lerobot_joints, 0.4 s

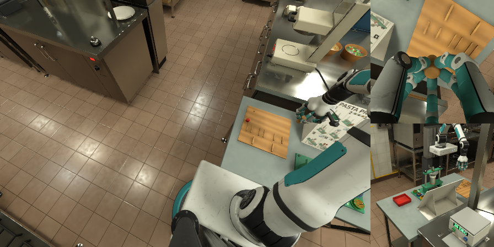R joints 19 30 97 0 53 -80, 590 -179 250, 0 0 -100, 48 88 0, 21, tips 0 -19 146, 18 -6 146, 11 15 146, -11 14 146, -17 -6 146. Torso joints 722. Base. Camera 2 212 890, 43 19 -88, 41 -91 0
{"j1.pos": 18.7, "j2.pos": 30.2, "j3.pos": 96.8, "j4.pos": 0.1, "j5.pos": 52.8, "j6.pos": -80.4, "grip.pos": 13, "thumb_x.pos": 0.0, "thumb_y.pos": -18.9, "thumb_z.pos": 146.0, "index_x.pos": 18.0, "index_y.pos": -5.8, "index_z.pos": 145.9, "middle_x.pos": 10.8, "middle_y.pos": 14.7, "middle_z.pos": 146.5, "ring_x.pos": -10.6, "ring_y.pos": 14.3, "ring_z.pos": 146.1, "little_x.pos": -17.4, "little_y.pos": -5.9, "little_z.pos": 146.1, "t1.pos": 722.2, "forward.pos": 0.0, "left.pos": 0.0, "turn_left.pos": 0.0}

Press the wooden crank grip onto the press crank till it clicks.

{"j1.pos": 27.7, "j2.pos": 23.2, "j3.pos": 101.4, "j4.pos": -0.1, "j5.pos": 55.5, "j6.pos": -86.5, "grip.pos": 4, "thumb_x.pos": 0.0, "thumb_y.pos": 3.4, "thumb_z.pos": 132.6, "index_x.pos": -11.5, "index_y.pos": 3.6, "index_z.pos": 124.0, "middle_x.pos": -8.2, "middle_y.pos": -11.3, "middle_z.pos": 124.4, "ring_x.pos": 7.5, "ring_y.pos": -10.7, "ring_z.pos": 125.1, "little_x.pos": 11.3, "little_y.pos": 3.9, "little_z.pos": 124.5, "t1.pos": 722.2, "forward.pos": 0.0, "left.pos": -0.1, "turn_left.pos": 0.0}
